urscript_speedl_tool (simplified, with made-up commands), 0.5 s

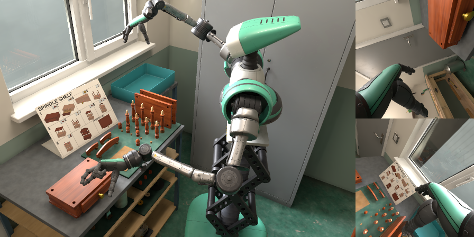R -187 542 1452, 0 100 0, -99 0 14, 96, tips 15 -12 123, 21 106 124, 4 106 125, -13 107 122, -28 104 102. L -272 853 771, -42 38 -83, 90 7 -43, 96, tips 15 12 123, 24 -104 125, 6 -106 126, -10 -40 66, -21 -39 60. Base. Camera 1112, 2 57 82, 100 -3 0

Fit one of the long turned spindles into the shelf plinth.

right: speedl(in_tool([0.000, 0.000, 0.000, 0.00, 0.00, 0.00]), a=5)
right: rq_move(0)
right: set_thumb([0.000, 0.000, 0.000])
right: set_index([0.000, 0.000, 0.000])
right: set_middle([0.000, 0.000, 0.000])
right: set_ring([0.000, 0.000, 0.000])
right: set_little([0.000, 0.000, 0.000])
left: speedl(in_tool([0.000, 0.000, 0.000, 0.00, 0.00, 0.00]), a=5)
left: rq_move(0)
left: set_thumb([0.000, 0.000, 0.000])
left: set_index([0.000, 0.000, 0.000])
left: set_middle([0.000, 0.000, 0.000])
left: set_ring([0.000, 0.000, 0.000])
left: set_little([0.000, 0.000, 0.000])
set_base([-0.026, 0.019, -0.204])
